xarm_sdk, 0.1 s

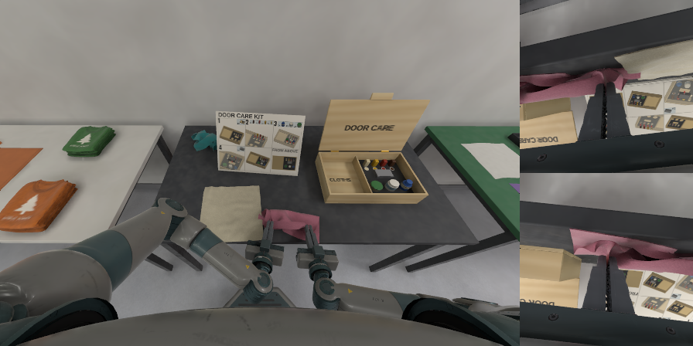R 412 -199 36, 91 -4 -42, 6 100 3, 3. L 430 -43 37, 89 -18 -42, 19 98 -3, 3. Base. Head 0 52. Camera 128 -1 772, 62 0 -79, 0 -100 0
right.set_servo_cartesian([411.5, -198.8, 36.5, 176.0, 65.0, 173.0])
right.set_gripper_position(18)
left.set_servo_cartesian([429.7, -42.7, 36.6, -176.5, 65.3, 172.3])
left.set_gripper_position(19)
base.move(0.0, 0.0, 0.0)
head.move(0.0, 51.9)

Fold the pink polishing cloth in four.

right.set_servo_cartesian([413.4, -199.7, 40.5, 176.0, 65.0, 172.9])
right.set_gripper_position(0)
left.set_servo_cartesian([432.7, -43.6, 40.9, -176.4, 64.7, 172.3])
left.set_gripper_position(36)
